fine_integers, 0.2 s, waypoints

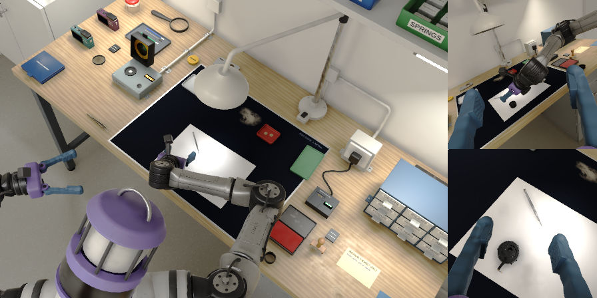R 601 -178 858, 73 -29 -62, -37 -93 0, 70. L 415 105 1086, 22 -97 -7, -98 -22 -1, 100. Camera -236 -170 2169, 54 -10 -84, -10 -99 6
60122,-17788,85843,26342,-5042,12825,7000,41481,10520,108602,14208,-11546,13400,10000

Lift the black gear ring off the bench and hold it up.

60188,-17473,84890,26418,-4880,12863,6294,41480,10517,108606,14208,-11548,13401,10000
